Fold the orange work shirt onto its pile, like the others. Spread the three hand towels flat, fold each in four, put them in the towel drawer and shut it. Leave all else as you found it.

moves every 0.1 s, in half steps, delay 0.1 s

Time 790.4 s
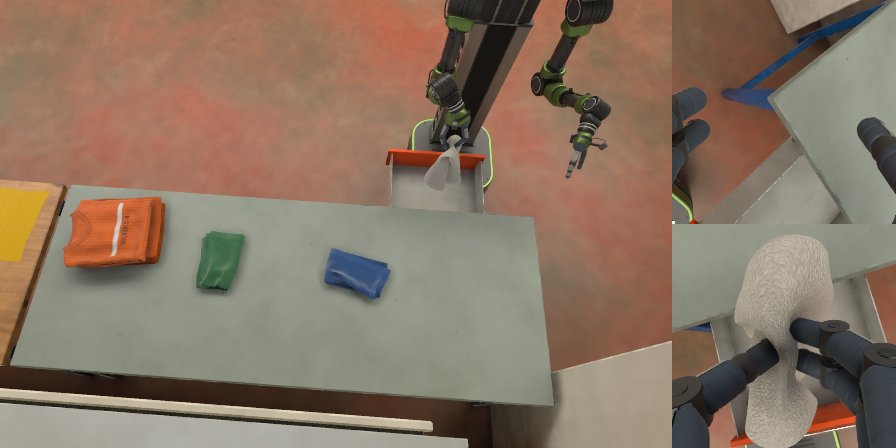C566 R621878496496587451403508523005t500490642i512512646m488512646e619897581 L737891481497582443438454436100t500559646i512442647m488442646e736901595

R579508481509484505500
R579508481508484507500
R579510481510484508500
R577512480511484506500
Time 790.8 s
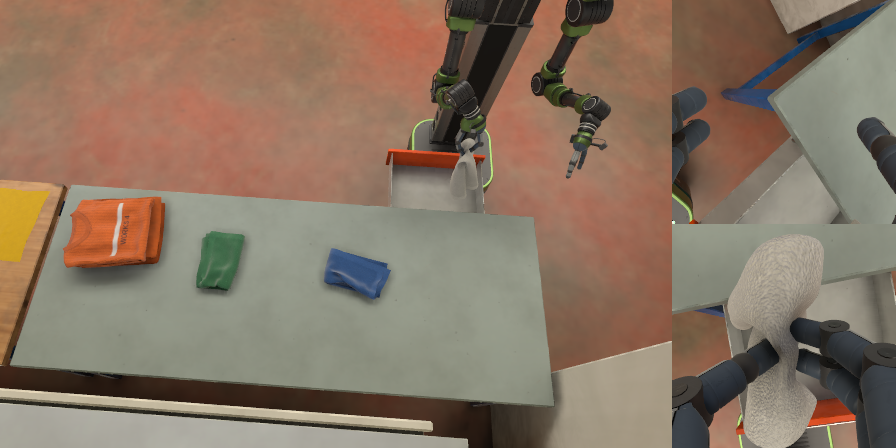C566 R635880492497590456401503514005t500490642i512512646m488512646e624895576 L737891481497582443438454437100t500559646i512442647m488442646e736901595

R575516479511488504500
R573522478510492503500
R571530479511496501500
R571534479510498499500
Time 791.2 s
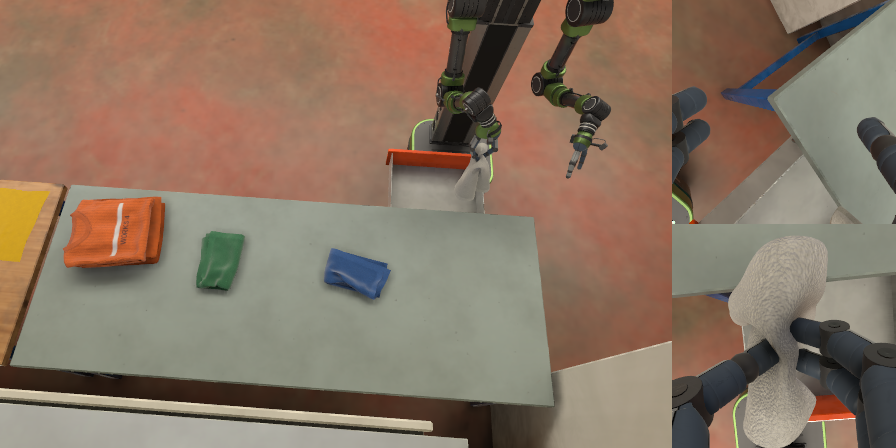C566 R649884488497592462400500507005t500490642i512512646m488512646e628893571 L737891481497582443438454436100t500559646i512442647m488442646e736901595

R566534479510498499500
R555530482510498499500
R542522486
R524512493503500499500
